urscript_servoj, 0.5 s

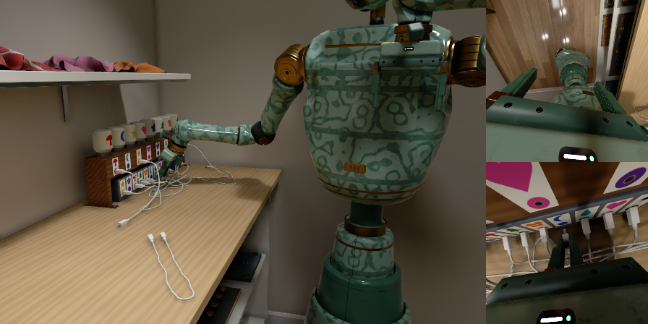R joints -22 29 58 89 50 -80 45, 157 -742 37, 18 -48 -86, -94 -35 -1, 11. L joints 117 42 -87 133 -102 112 -125, 295 141 359, 0 0 -100, 0 -100 0, 110. Torso joints 407. Base. Camera 1132 300 412, -81 -55 -22, -56 83 0
servoj([-0.3896, 0.5006, 1.0121, 1.5564, 0.8664, -1.4020, 0.7860]) # right
rq_move(230) # right
servoj([2.0421, 0.7342, -1.5178, 2.3201, -1.7718, 1.9533, -2.1767]) # left
rq_move(0) # left
set_torso([0.407])
set_base([0.000, 0.000, 0.0000])

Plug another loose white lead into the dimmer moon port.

servoj([-0.3605, 0.5400, 0.9987, 1.4970, 0.8516, -1.3895, 0.7826]) # right
rq_move(255) # right
servoj([2.0422, 0.7328, -1.5177, 2.3194, -1.7718, 1.9534, -2.1759]) # left
set_base([0.000, 0.000, 0.0001])
